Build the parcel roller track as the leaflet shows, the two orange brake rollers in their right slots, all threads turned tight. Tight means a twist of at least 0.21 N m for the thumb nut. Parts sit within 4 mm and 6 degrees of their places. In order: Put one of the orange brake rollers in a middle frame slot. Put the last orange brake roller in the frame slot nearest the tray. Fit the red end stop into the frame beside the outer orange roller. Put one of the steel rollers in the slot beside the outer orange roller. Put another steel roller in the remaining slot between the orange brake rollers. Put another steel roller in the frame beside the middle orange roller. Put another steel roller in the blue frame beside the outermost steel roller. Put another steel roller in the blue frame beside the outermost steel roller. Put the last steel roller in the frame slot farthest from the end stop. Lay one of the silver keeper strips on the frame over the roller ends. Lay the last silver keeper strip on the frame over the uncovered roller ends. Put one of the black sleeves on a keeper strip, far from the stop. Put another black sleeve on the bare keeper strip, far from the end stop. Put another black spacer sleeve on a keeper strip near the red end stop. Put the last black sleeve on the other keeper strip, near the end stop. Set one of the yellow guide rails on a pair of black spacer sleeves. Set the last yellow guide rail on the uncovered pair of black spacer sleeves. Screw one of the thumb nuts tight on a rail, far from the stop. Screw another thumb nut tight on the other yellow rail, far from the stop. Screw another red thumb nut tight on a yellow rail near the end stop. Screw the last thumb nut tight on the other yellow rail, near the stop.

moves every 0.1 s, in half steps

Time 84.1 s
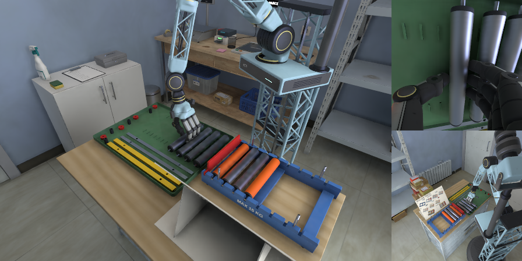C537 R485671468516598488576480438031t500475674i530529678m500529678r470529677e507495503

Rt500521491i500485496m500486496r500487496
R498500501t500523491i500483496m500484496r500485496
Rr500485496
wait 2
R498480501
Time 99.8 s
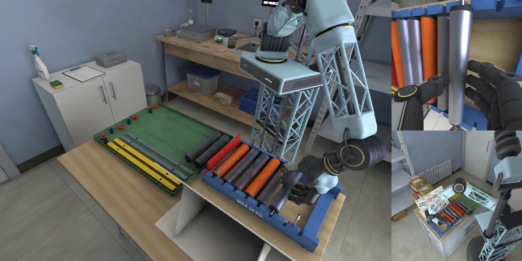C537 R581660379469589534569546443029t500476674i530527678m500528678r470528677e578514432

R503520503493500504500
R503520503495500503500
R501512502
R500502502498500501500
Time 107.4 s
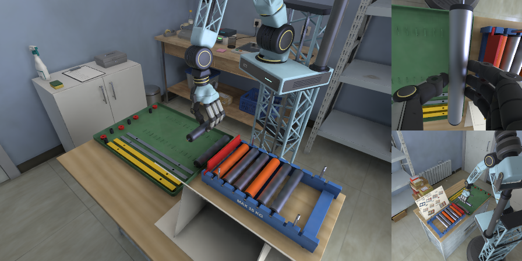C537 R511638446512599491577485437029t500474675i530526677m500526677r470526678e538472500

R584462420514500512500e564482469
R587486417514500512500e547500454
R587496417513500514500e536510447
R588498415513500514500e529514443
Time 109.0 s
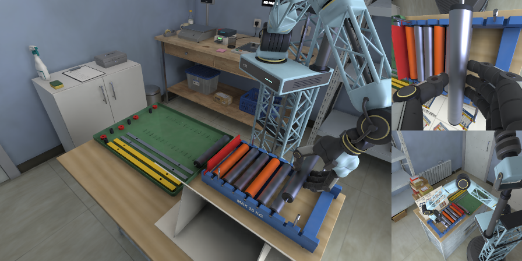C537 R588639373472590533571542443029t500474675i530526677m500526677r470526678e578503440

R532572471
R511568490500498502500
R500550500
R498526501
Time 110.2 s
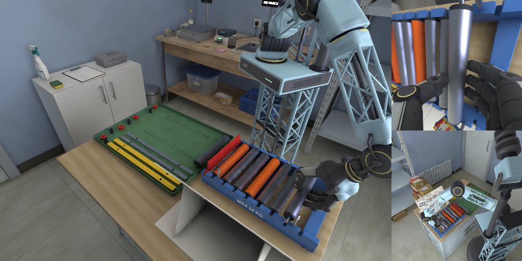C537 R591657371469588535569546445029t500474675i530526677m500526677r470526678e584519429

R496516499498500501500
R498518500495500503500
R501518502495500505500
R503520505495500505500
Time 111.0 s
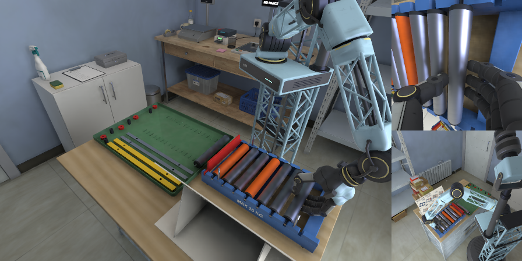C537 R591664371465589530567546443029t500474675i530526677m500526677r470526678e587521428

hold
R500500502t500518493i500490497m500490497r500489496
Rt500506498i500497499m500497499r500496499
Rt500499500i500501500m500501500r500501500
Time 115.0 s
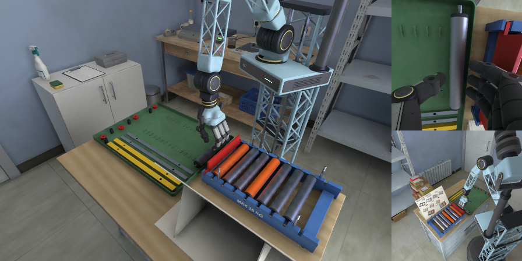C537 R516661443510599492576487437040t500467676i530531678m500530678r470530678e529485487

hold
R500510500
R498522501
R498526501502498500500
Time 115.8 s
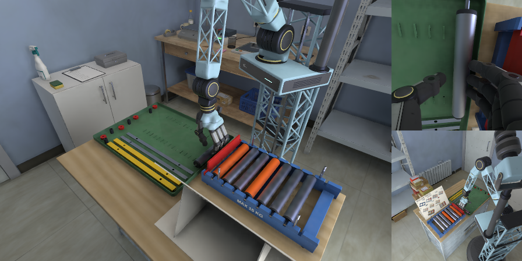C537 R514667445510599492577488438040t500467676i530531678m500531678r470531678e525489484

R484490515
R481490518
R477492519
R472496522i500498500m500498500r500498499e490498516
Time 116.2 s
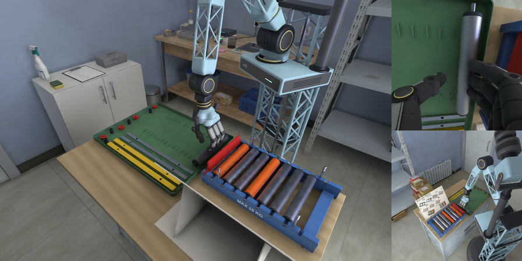C537 R510665448510599492577487438042t500467676i530532678m500532678r470533678e523488488

R471498524r500497499e491500512
R484498515e499498506
R502492499e511494499
R521482483500500500500e523486491
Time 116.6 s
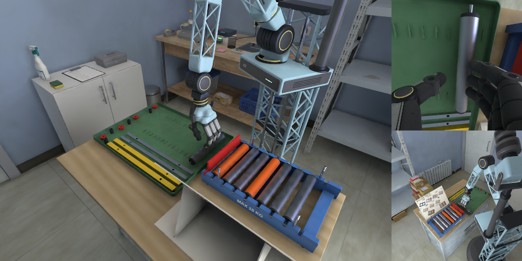C537 R508663450510599492577487438039t500467676i530530678m500530678r470530678e522487491

R531480477r500500501e528484486
R520488485e519490490
Re507498498
hold
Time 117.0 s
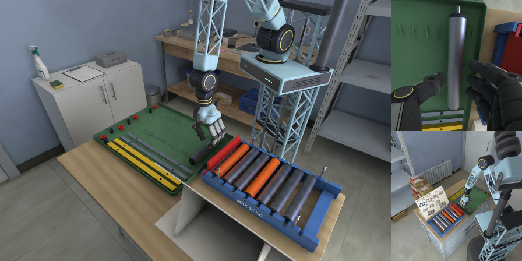C537 R511661447510599492577487437039t500467676i530530678m500530678r470530679e527485489

hold
R500514498
R500530498
R500536500
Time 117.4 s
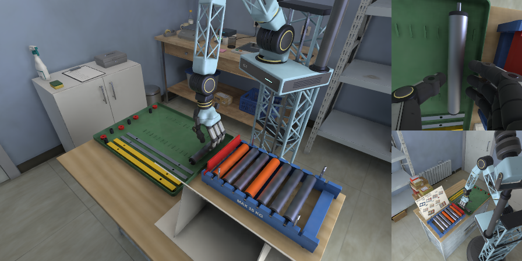C537 R511665447510599492577487437039t500467676i530530678m500530678r470530679e525487488

R500532502
R500528502
R498522500
R500514500
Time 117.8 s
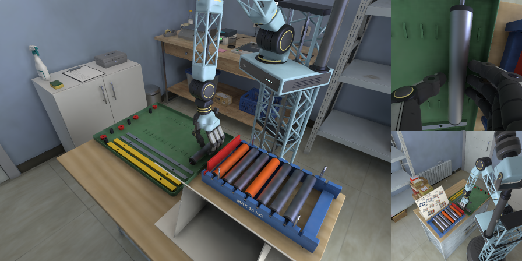C537 R511671447510599492577487437039t500467676i530530678m500530678r470530679e521492485

hold
hold
Rt500501500i500499500m500499500r500497499
Rt500505500i500495500m500495500r500494499
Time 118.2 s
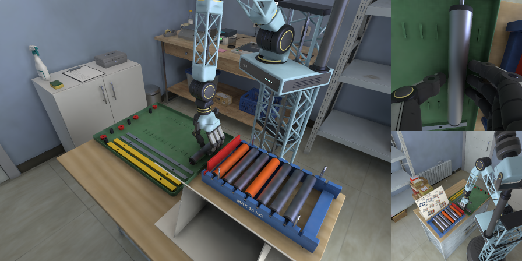C537 R511671447510599492577487437039t500468676i530530678m500530678r470529678e520492485

Rt500508500i500492500m500492500
Rt500506500i500496500m500495500r500495500
Rt500499500i500499500m500499500r500499500
Rt500510496i500495498m500495498r500495498
Rt500520492i500489496m500489496r500489496
Rt500528488i500485495m500485495r500485495
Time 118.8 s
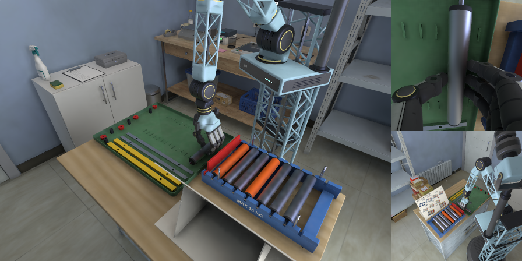C537 R511671447510599492577487437030t500472675i530526678m500526678r470526678e520492485

hold
Rm500485495r500485495
Ri500485495
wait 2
R500476500
R500452500
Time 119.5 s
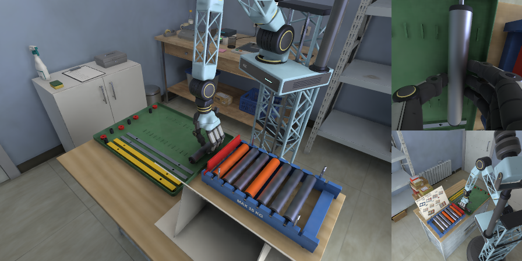C537 R511668447510599492577487437029t500473675i530526678m500526678r470525678e521491486

R500424500
R502402500e560432540
R505386495e578424540
R517380484502500500500e589428539
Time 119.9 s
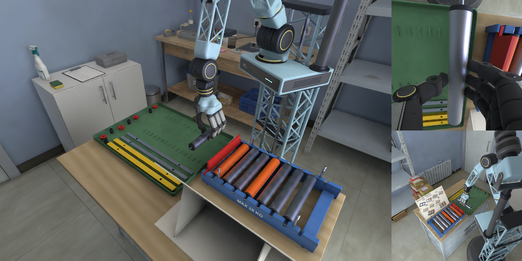C537 R512647446510599492577487437029t500473675i530525678m500525678r470525678e534477494

R544402457507500506500e586446520
R573434430510500509500e570470491
R590468413512500511500e552494464
R593490410514500512500e534508449
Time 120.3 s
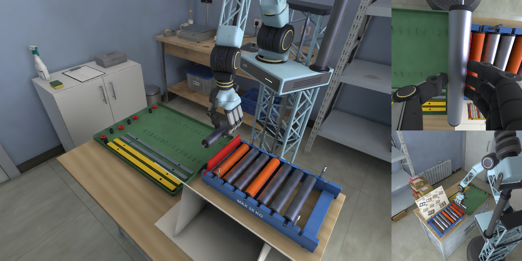C537 R528635431503600499577497437029t500473675i530525678m500525678r470525678e549469493

R595498411514500512500e521520441
R598498407512500511500e513526439
R597498409512500511500e505534439
R589498415510500511500e512534435
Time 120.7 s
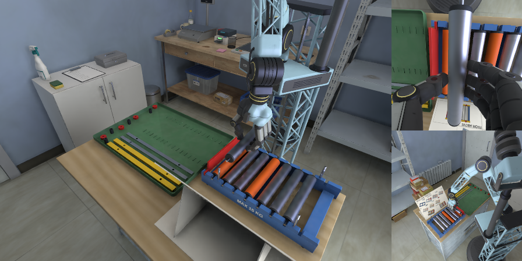C537 R548635412494599509577511437029t500473675i530526678m500525678r470525678e553475480

R585498418510500511500e532534430
R589498417510500509500e548536423
R592498414512500511500e555542419
R595498410512500511500e558548416
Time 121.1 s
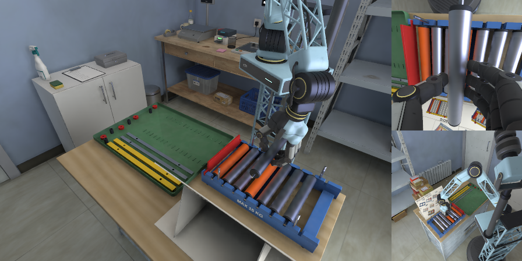C537 R567635394486597518575523438029t500473675i530525678m500525678r470525678e562483463

R600500408512500511500
R600500406511500513500
R600502408511500513500
R595512410512500511500
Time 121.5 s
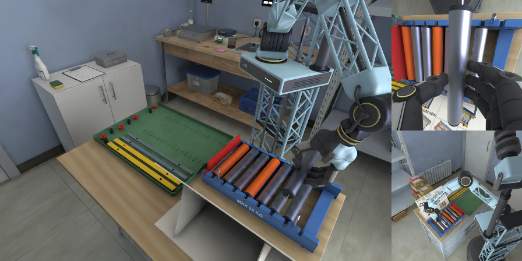C537 R589635374477593528573535441029t500473675i530526678m500525678r470525678e576497445

R584528420510500511500
R559554445506500508500
R532572471
R508566492500498502500
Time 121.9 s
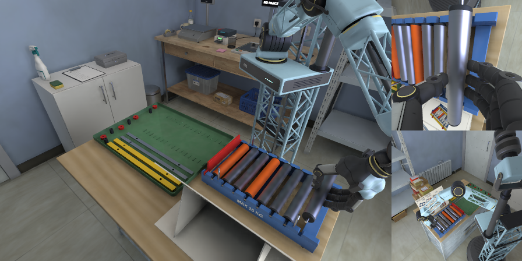C537 R600648363473591532571541443029t500473675i530526678m500526678r470525678e588516431

R498548500
R500522502
R500504502
hold
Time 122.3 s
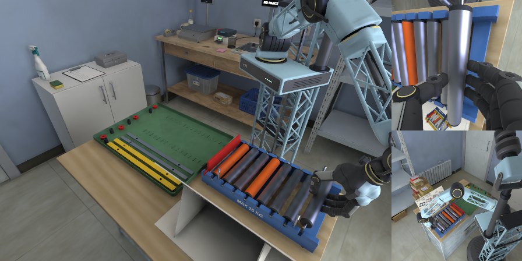C537 R600653363472591532571541443029t500473675i530526678m500525678r470525678e588520428

hold
R500498502
hold
hold
R500498502
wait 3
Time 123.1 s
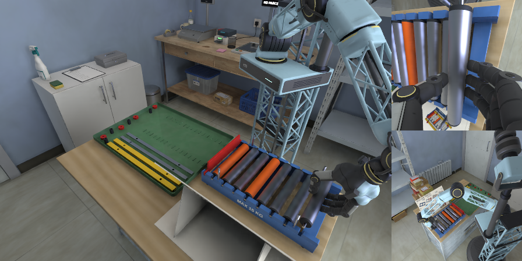C537 R600653364473591532571541443029t500473675i530526678m500525678r470525678e588519429

R500504500507500506500
R500512498512500511500
R503520497508500508500
R500520498
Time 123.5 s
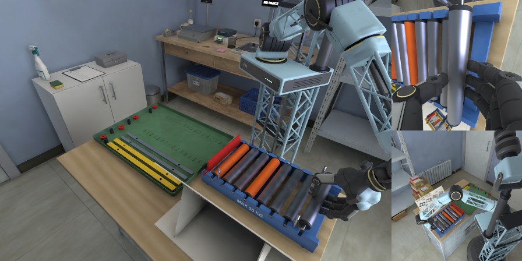C537 R600656363468587537569548445029t500473675i530526678m500526678r470525678e591525426

R496516501500500502500
R498516500t500525490
R502518499495498503500
R501518502492498506500
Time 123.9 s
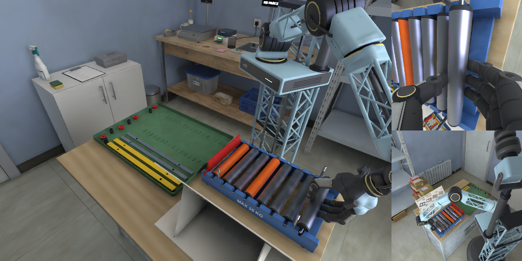C537 R600660363467587536568548445029t500473675i530526678m500525678r470525677e593528425

R501518504492500506500
R501518502
R502512500498500501500
hold
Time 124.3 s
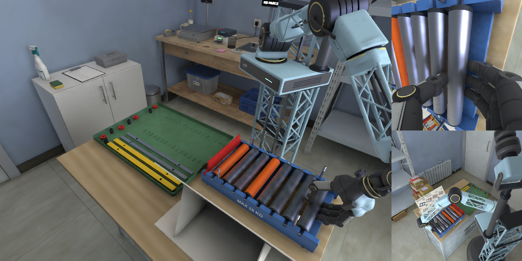C537 R600664363464588532567548443029t500473675i530526678m500525678r470525677e595528424

hold
hold
hold
hold
hold
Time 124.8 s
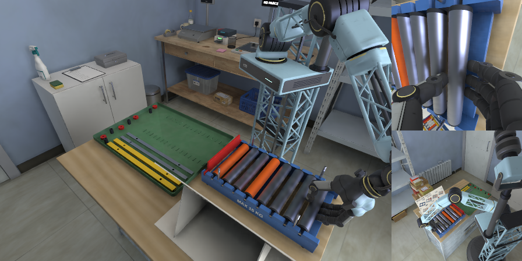C537 R600664363464588532567548443029t500473675i530526678m500525678r470525677e595528424

R500496500
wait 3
R500498500t500513496i500492498m500492498r500492498
Rt500499500i500499500m500499500r500499500
Ri500501500m500501500r500501500
hold
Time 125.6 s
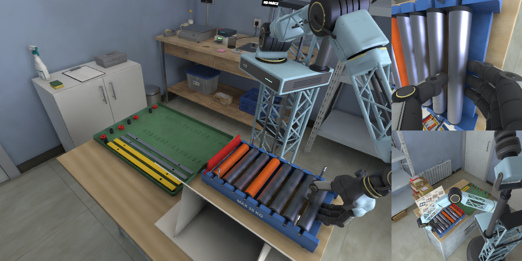C537 R600664363464588532567548443032t500471675i530527678m500527678r470527678e595528424

Rt500499500i500501500m500501500r500501500
Ri500501500m500501500
R500500502t500499500r500501500
hold
R500498502t500499500i500501500m500501500r500501500
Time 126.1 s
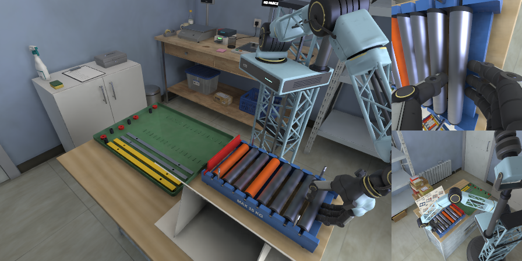C537 R600664363464588532567548443034t500471675i530528678m500528678r470528678e595528424

R500496502
R502488499
R508476492
R513466491495500495500
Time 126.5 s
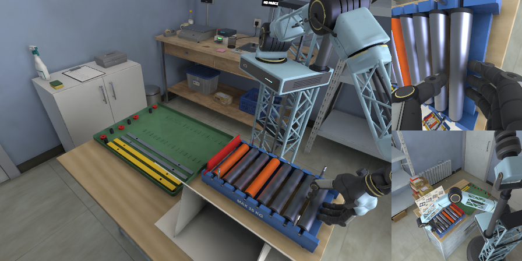C537 R601661363464588532567548443036t500470675i530529678m500529678r470529678e595527425

R512464493487500486500t500498500i500501500m500501500r500501500
R505468497479500476500
R498478500474500471500
R495484503473500468500t500498501i500501500m500501500r500501500
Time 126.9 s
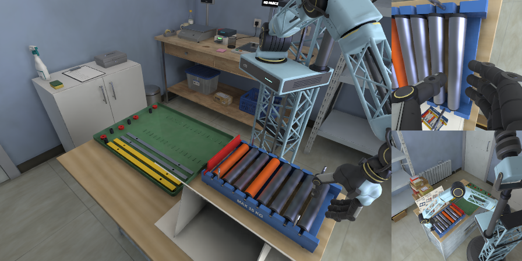C537 R602655361477595519573530438038t500469675i530530678m500530678r470530678e587515431

R495488505473500468500
R495488505476502471500
R497492503481502477500
R500496502487500484500
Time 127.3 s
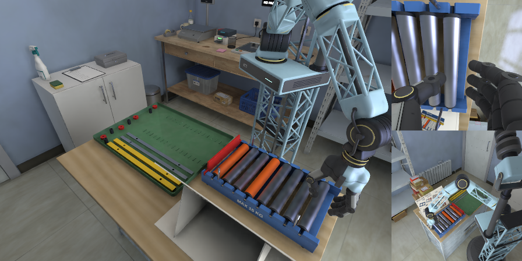C537 R602653361497600502575504435040t500467676i530531678m500531678r470530678e574505439

R500498502
hold
hold
hold
hold
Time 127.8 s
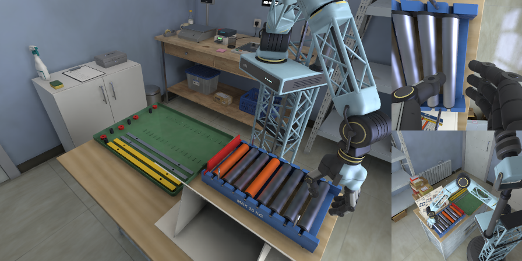C537 R602653361500600500576500435040t500467676i530531678m500531678r470530678e572504440

Ri500501500r500501500
Rt500492503i500513503m500509502r500513503
Rt500472506i500536504m500528505r500536504
Rt500453503i500571492m500542503r500571492
Rt500450497i500576479m500549497r500576479
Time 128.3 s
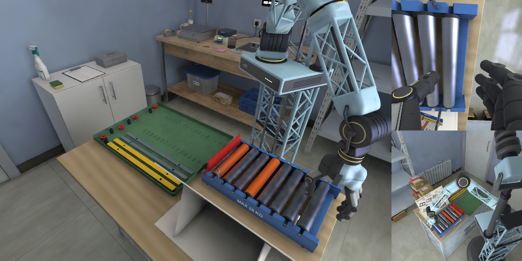C537 R602653361500600500576500435088t500444682i530567682m500556683r470567682e572504440

Rt500466495i500556476m500535495r500556476
Rt500482495r500524486
Rt500489496i500510491r500511491
Rt500494498r500504496
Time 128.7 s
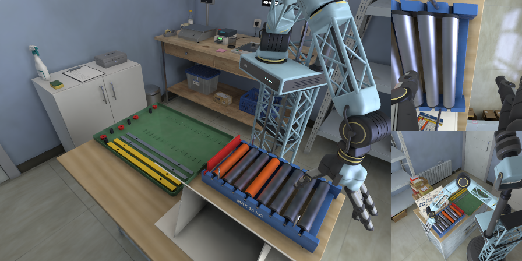C537 R602653361500600500576500435152t500411677i530622659m500590679r470622659e572504440

R500496500t500498499i500502498m500499500
R500478500t500504500m500495500
R498456501t500508500m500492500
R487432509500496500500t500510499m500490499
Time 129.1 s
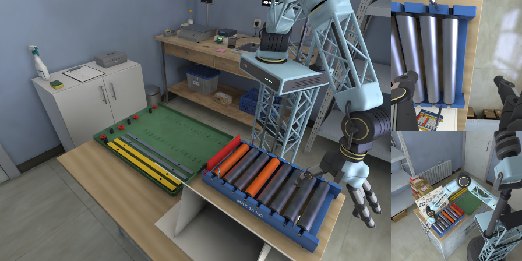C537 R602650361500600500576500435152t500411676i530625657m500586679r470620661e572502442

R473420518500492500500t500510499m500490499
R439432536500484500500t500509499m500490499
R410454556502476499500t500508500m500490500
R390478567502470499500t500507500m500490500
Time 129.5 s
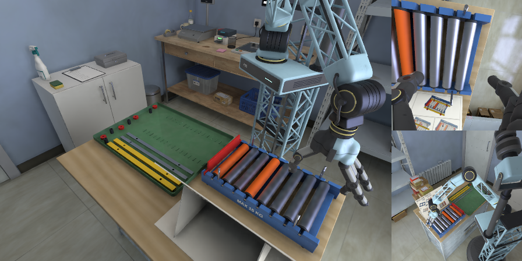C537 R590634369500600499583500444125t500424676i530625657m500572678r470620661e563491454

R385494570502468500500t500506500m500489500
R387500573502468500500t500507500m500489500e423482561
R387500571500468500500t500508500m500489500
R385500572500468500500t500508500m500489500
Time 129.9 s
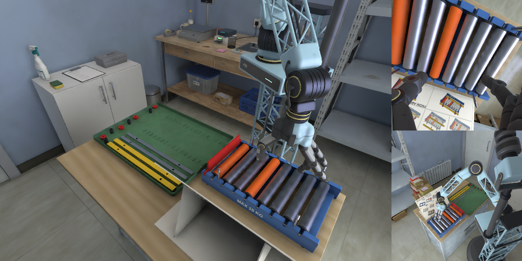C537 R569633382500600499593500463107t500430676i530625657m500560678r470620661e547486468

R387500571502470500500t500508500m500489500
R387500571502470500500t500509500m500495500
R387500571502468500500t500509500m500496500
R387500572502468500500t500509500
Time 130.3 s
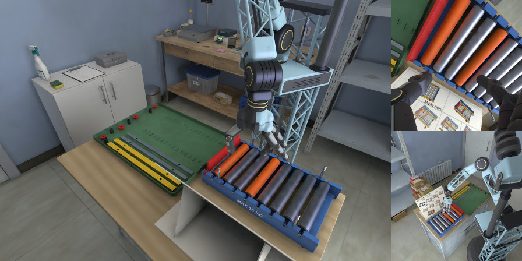C537 R541633399500600499600500490086t500441676i530625657m500550678r470620661e534483482

R387500571500470500500t500509500m500498500
R387500571500470500500t500501500i500499501m500493500r500504496
R387500571502470500500t500509499i500494505m500480497r500502499
R387500571502468500500t500502500i500501500m500501500r500505495
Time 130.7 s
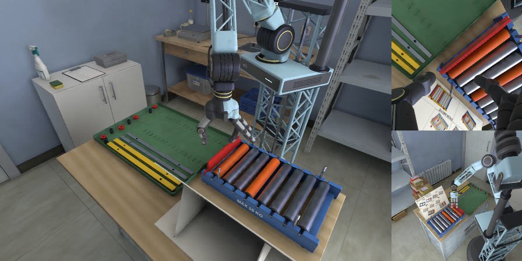C537 R519633413500600499599500511075t500446676i530624657m500545678r470619662e521484498

R388500569500468500500t500502500i500501499m500502501r500505495
R387500571500470500500t500501500i500503497m500511501
R387500571502470500500t500501500
R387502571502468500500
